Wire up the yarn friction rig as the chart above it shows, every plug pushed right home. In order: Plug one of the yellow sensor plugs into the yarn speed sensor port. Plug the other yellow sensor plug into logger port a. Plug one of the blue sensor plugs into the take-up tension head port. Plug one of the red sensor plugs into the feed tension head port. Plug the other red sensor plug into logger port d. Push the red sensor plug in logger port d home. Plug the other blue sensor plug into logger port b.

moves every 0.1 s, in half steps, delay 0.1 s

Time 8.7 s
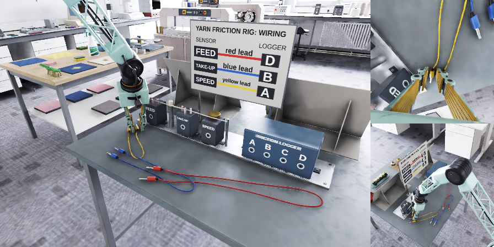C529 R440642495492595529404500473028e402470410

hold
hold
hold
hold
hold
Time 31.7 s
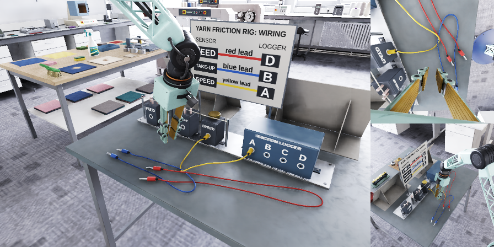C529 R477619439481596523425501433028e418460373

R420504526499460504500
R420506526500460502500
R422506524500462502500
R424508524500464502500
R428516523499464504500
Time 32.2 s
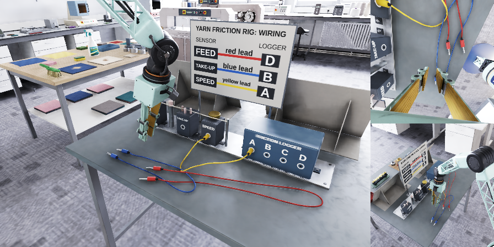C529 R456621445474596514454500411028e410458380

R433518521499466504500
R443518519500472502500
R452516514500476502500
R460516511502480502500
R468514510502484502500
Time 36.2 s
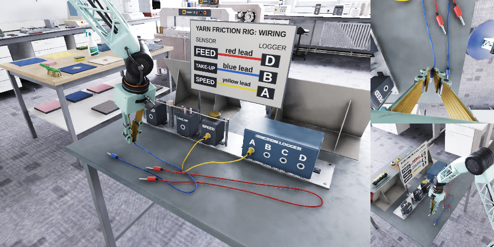C529 R445627451480595523423499437013e405456382

R534490503500538498500
R536490501500538498500
R538494503502538498500
R536494503500536498500
R536496503500536498500
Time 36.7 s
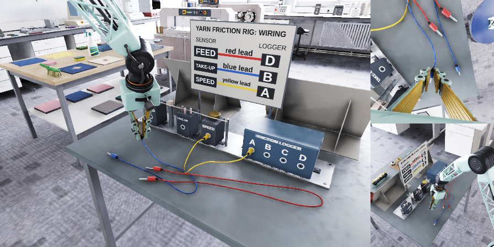C529 R455625451489595529405499468013e405455378

R534494504500538498500
R536496505500538498500
R536498505500538498500
R535502507500538498500
R533502506500538498500
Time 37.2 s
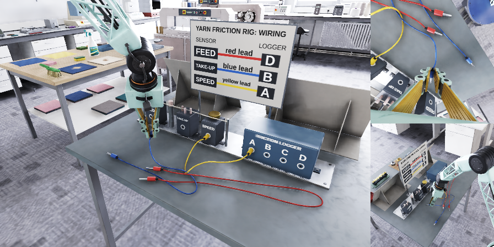C529 R465624453500595531400499503013e405455378

R533506508498538498500
R533508508498538498500
R533510510500536498500
R531510512501534496500
R529510512501532496500
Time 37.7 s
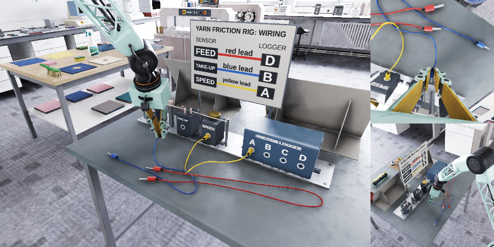C529 R474627455510595529407499537013e406457381

R527510512500528498500
R525508511500524498500
R524508515500522498500
R523508521500516498500
R523508525500510498500
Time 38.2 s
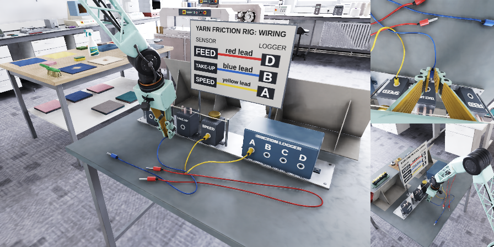C529 R481629460517595525417499556013e408460386

R517506522
R512502516500502500500
R507500509
hold
hold
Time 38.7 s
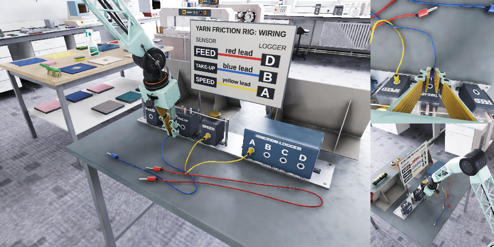C529 R483630464517595525419500558013e410462389

R500500498500502498500
hold
R500500500
hold
R503500504
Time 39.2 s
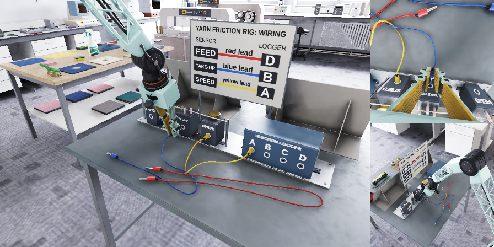C529 R484630463518595525419500559013e410462389

R505500507
R507502509
R507500509
R507500509
R505500509
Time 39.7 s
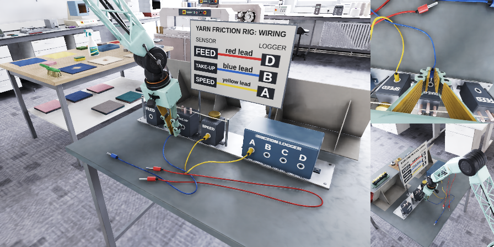C529 R485630466518595524419500559013e411463390

R505500509502500500500
R507500509
R507500509
R507502509
R505500509
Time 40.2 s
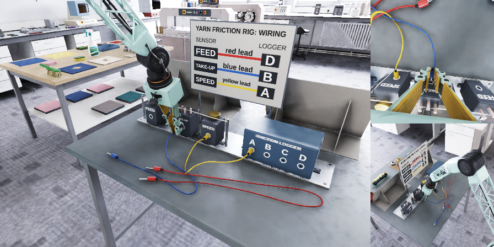C529 R487630468518595525419500559013e412465391

R507500509
R507500509
R507500509
R509498511
R510498513
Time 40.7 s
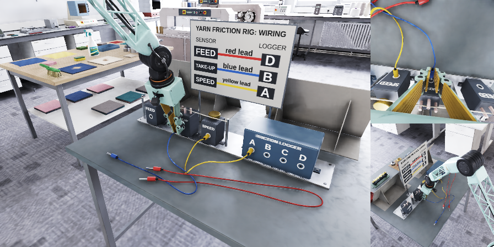C529 R488630470517595525419499559013e413466393

R509500511
R508500513
R510500515
R512500518
R514498518
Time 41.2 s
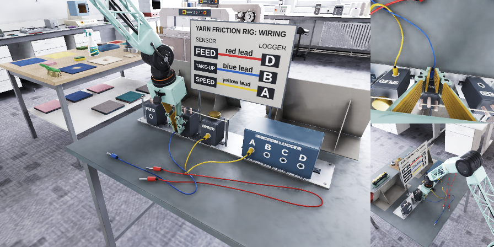C529 R490630472517596524419499559013e414467394

R512500516
R510500515
R510500513
hold
R509498511
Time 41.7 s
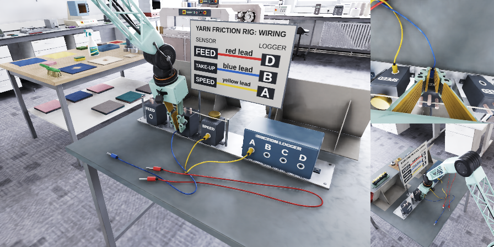C529 R491630474516596524419499559014e415468395

R505498507
R503498504
R502496502
R500496500
hold
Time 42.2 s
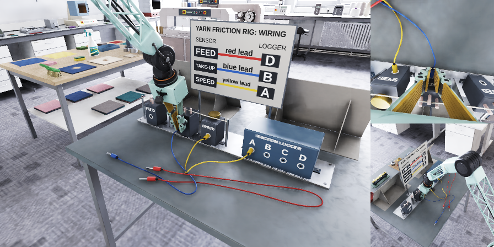C529 R491630474517595524419500559013e414468395

hold
R500500500500500500500
hold
hold
hold
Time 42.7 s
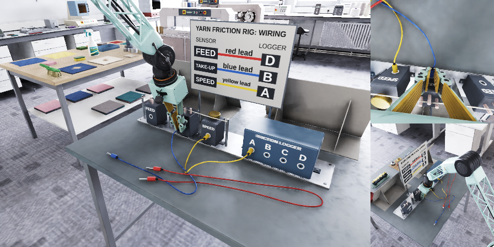C529 R491630474518595525419500559013e414468395

R500500500500500500514
hold
hold
hold
hold
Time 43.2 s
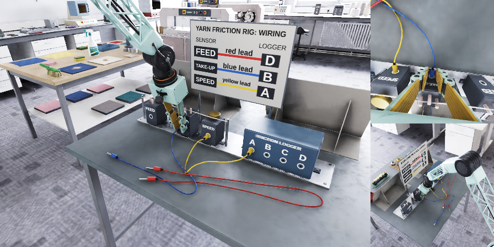C529 R491630474518595525419500559028e414468395

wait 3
R497482494500496500500
R491462489500490500500
R486454482500484500500
R485460480500476500500
R483468476500470502500
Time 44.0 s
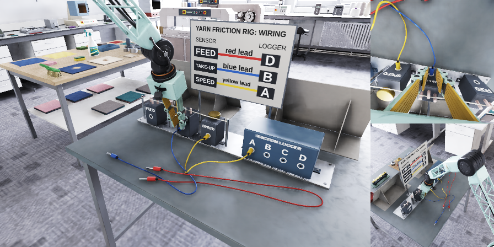C529 R489623471516595526414500551028e410462389

R483474476500466502500
R483484474500464502500
R484490472500464502500
R486492468500464502500
R488494468500464502500
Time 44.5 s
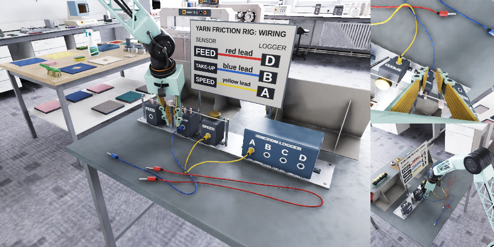C529 R484618463507595530402501521028e410459381

R490498466500464502500
R490500466498464502500
R490500466498464502500
R491502464498464502500
R491502464500464502500
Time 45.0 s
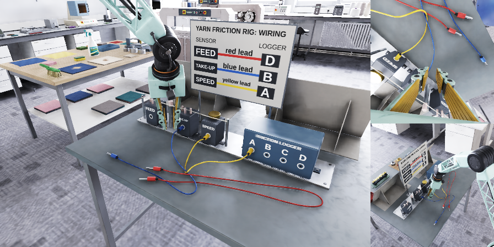C529 R481617454497595530401501487028e413458376

R491504464500464502500
R491504464498466502500
R490504466498466502500
R491504464498464502500
R493504463498464502500
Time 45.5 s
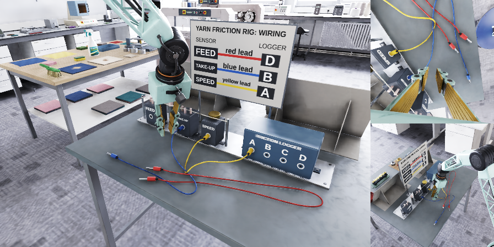C529 R479618444487595527411501455028e416459373

R492506467498464502500
R492508467498464500500
R491510464498464500500
R491510464498464502500
R492512467498464502500
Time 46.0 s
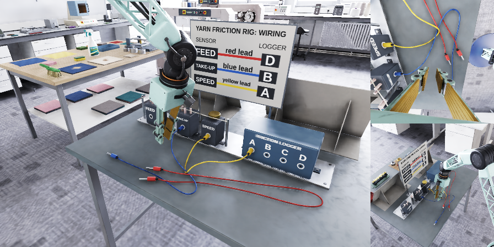C529 R476620435479595521431501427028e419460372

R492514469498464502500
R492514471498466500500
R494516471498468500500
R494516473498470500500
R495514477498472500500
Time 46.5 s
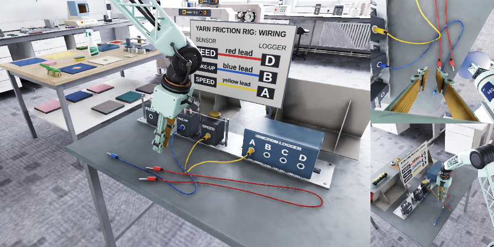C529 R474623426473595513458501409028e423462372

R494512481498476502500
R496510483498482502500
R498508486498486500500
R497506490500488500500
hold
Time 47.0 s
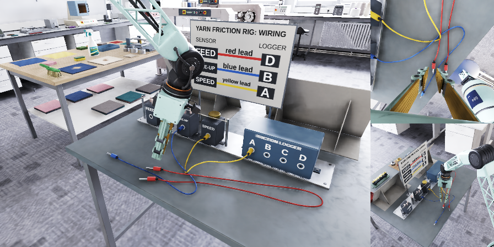C529 R473626422471595507476500403028e424464373

R500502498
hold
hold
R500512500498498500500
R498526500
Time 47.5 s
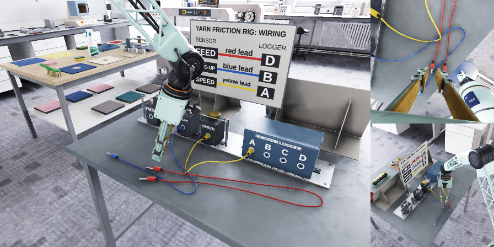C529 R473627421471595507478500402028e425464374

R498536502500498500500
R498538500
R500538500500498498500
R500534500
R500528500
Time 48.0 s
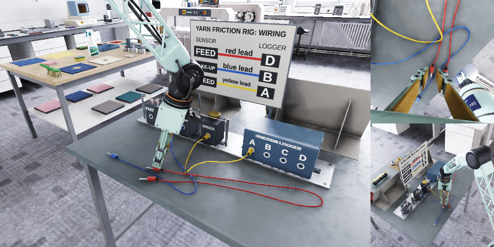C529 R473637421470595505480499402028e430469377

R502522500
R500518500
R498514500
hold
hold
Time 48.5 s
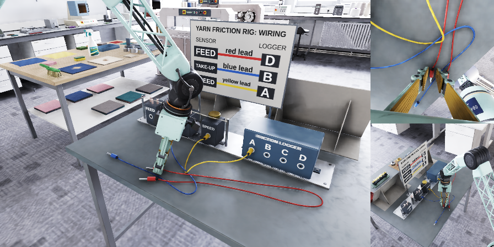C529 R473642421471595506480500402028e431471378

hold
R500500500500500500472
hold
hold
hold
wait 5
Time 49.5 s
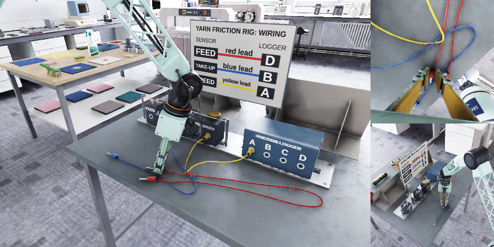C529 R473642421471596506480500402014e431471378

hold
R500498500
R500482500
R500464502500504500500
R497452506500514500500
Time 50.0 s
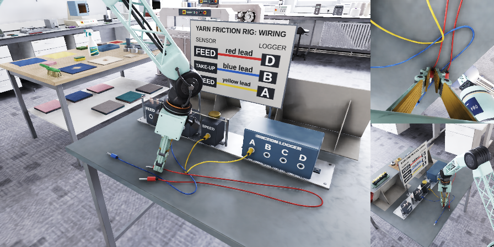C529 R473638421471596506479500402014e429469377

R494450511500522500500
R489454521500528502500
R486460528502532502500
R483470536502536502500
R481476540502536500500
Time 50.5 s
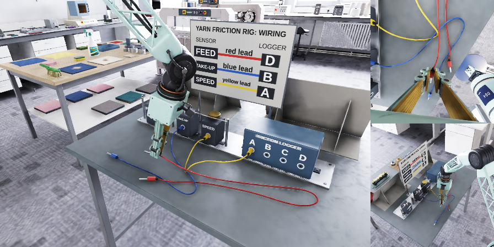C529 R470626428474596513453500412014e421462373

R478484542502536500500
R476488541502536500500
R476492543502538500500
R476492545502538500500
R476494543502538500500
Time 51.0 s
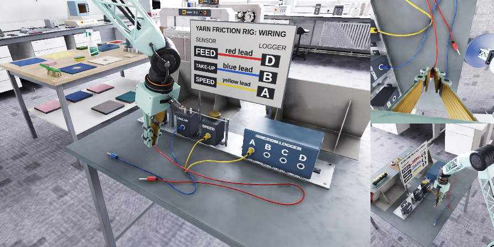C529 R464623439481596521425500434014e412457375

R474496543502536500500
R474498543502536500500
R472500545502536500500
R474500545502536500500
R474498543502536500500
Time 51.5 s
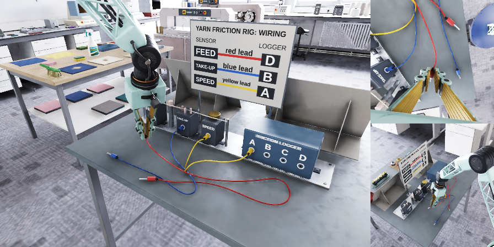C529 R456623451489596527407500464014e404455378

R474498543502538500500
R474498543502538500500
R472500545500536500500
R474502543500536498500
R476502545502536498500
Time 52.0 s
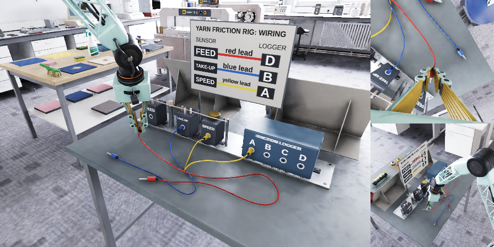C529 R449623463499596529400500499014e396453383

R476502545502536500500
R478506543502536500500
R480508544502538500500
R484510544502536500500
R486510543500532500500
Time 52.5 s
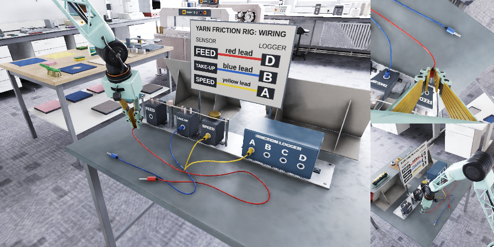C529 R443625475509596528406500533013e390454391

R489512539500530498500
R491514535500528498500
R497514534502524498500
R501512534502520500500
R507508535502514500500
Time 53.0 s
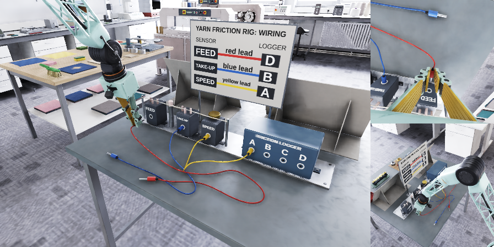C529 R442628485516596524416500555013e387458400

R514508532500510500500
R515506526
R512504518
R507502509
hold
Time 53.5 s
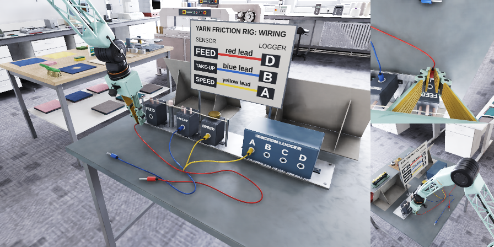C529 R445630491517596523419500559013e389461404

R500498500
hold
hold
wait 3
R502502500
R503502504500498498500
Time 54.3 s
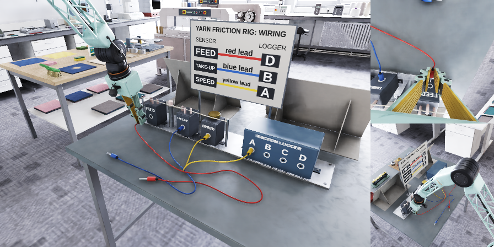C529 R445630491517596524419500559013e389461404

R505500509
R505500511
R507500509
R507500509
R507498509
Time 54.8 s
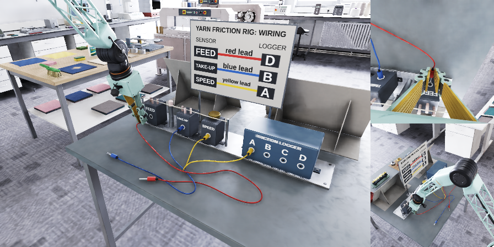C529 R447630494518596524418501558013e390462406

R507500509
R507500509
R507500509502500500500
R507500509
R507500509
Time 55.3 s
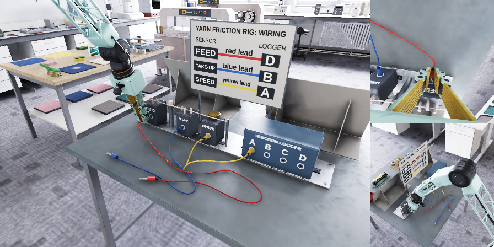C529 R449630496517595524418500558013e391463407

R507500509
R507500509
R507500511
R509500511
R507500511
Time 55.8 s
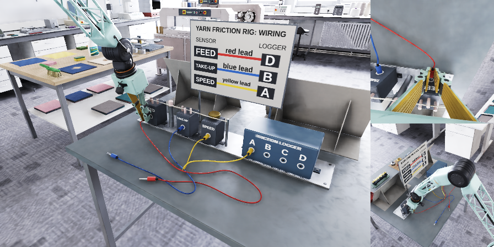C529 R450630498517596524418500558013e392465408

R509500511
R510500513
R510500515
R512500518
R510500515
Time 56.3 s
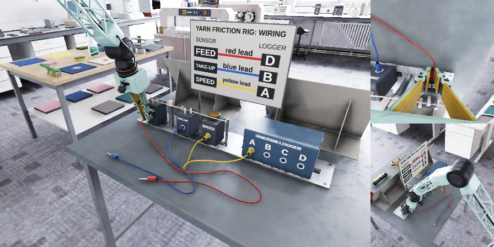C529 R452630500517596523418500558013e393466409

R510500515
R510500515
R510500515
hold
hold
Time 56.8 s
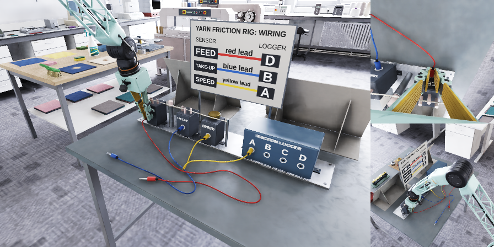C529 R452630502516596523419500558014e393467410

R505502507
R503502504
R502502502
R500502500
hold
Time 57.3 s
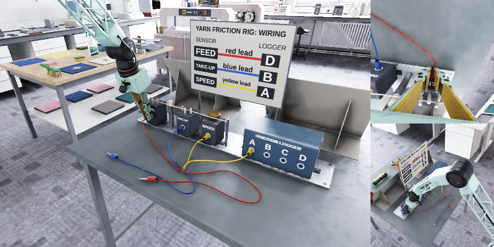C529 R452630501517595524419500558013e393466410

hold
hold
R500500500500500500514
hold
hold
hold
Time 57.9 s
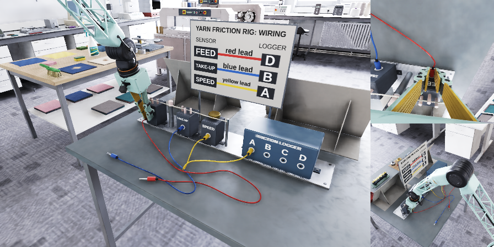C529 R452630501517595524418500558027e393466410

hold
hold
R497482496500498500500
R491464489500494500500
R483450478500486500500
R478454471498478500500
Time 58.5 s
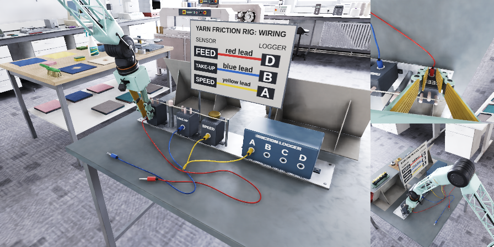C529 R451625500517595525417500555028e390462405

R479462461500470500500
R482474455500464502500
R493486449500462502500
R501494450500462502500
R509498447498464502500
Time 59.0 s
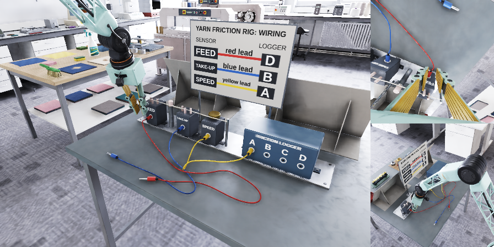C529 R447617488510595530404501527028e389455393

R511502445497464504500
R514502441499462504500
R518502442500462502500
R518502444498464500500
R516504444498464502500
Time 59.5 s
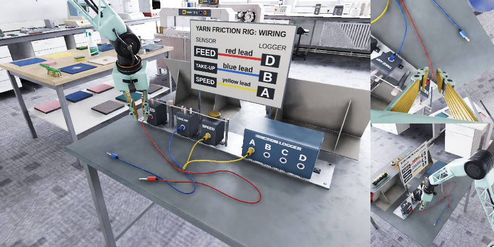C529 R450617473498595531400501492028e396453384

R516504442498462502500
R518506442498462502500
R518506442498464500500
R518504442498464500500
R516502442498464502500
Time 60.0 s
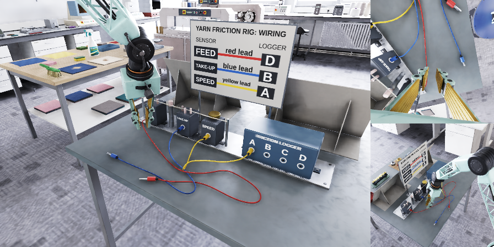C529 R455618459489595529408501462028e402454379

R518504442498462502500
R518506442498462500500
R516504444498464500500
R518504444496464501500
R518504444496464501500
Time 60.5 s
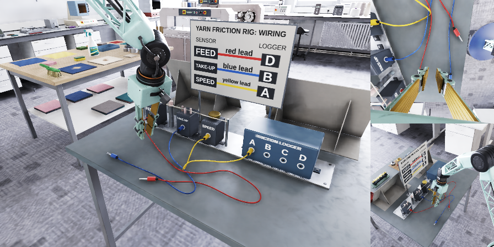C529 R460619441478595524429501430028e410456373

R518506444498462500500
R516508442498462500500
R518510442496464499500
R518510444496464499500
R517512446496464499500
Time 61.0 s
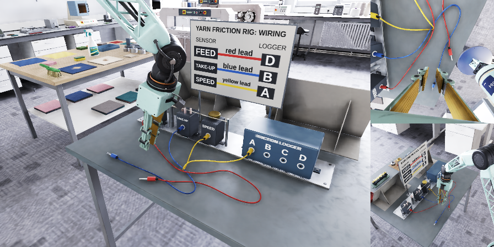C529 R464620426472595515457501410028e416458370

R515516450496464501500
R514520455496468501500
R513518459498472500500
R510516467498476498500
R508514471496480497500
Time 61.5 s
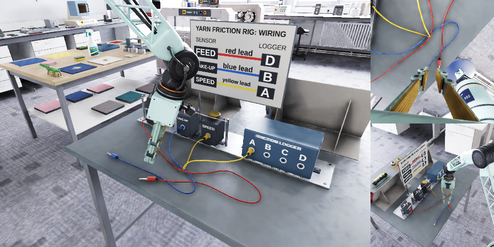C529 R468624413468595506486501401028e422461369

R507512477496484499500
R504508482498488500500
R503504490498492500500
hold
hold
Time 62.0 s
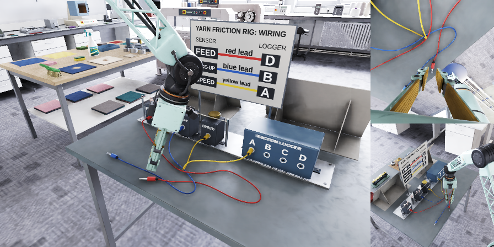C529 R470627409468595501498500400028e424462369

hold
R498512500
R498524498
R499534496500502500500
R499538494
